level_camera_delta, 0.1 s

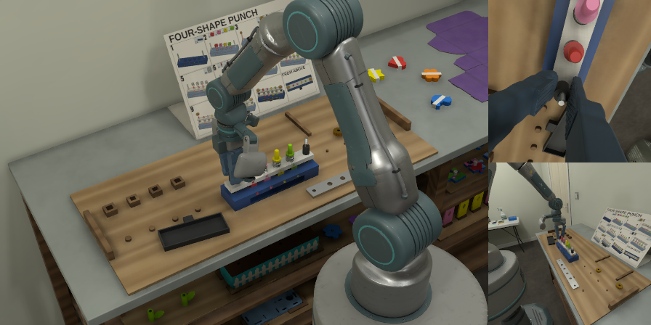R -61 1082 1226, 1 100 -2, 51 -2 -86, 17. Base. Camera 1174, -2 65 76, 100 4 0

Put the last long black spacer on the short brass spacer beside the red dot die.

R500508499500500500483 B500500500
